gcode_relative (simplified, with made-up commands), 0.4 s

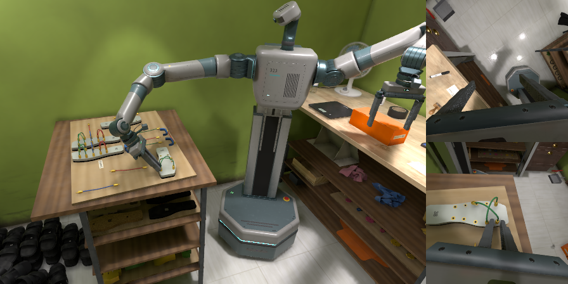R 494 -561 56, -12 57 -81, 97 24 3, 18. L 472 380 371, 0 0 -100, 0 -100 0, 128. Base. Camera 1527 -205 833, -86 -8 -51, -12 99 4

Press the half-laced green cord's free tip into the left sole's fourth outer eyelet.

T1 G91 G1 X1.7 Y-18.7 Z30.4 A-1.2 B4.9 C-4.0 S18.4
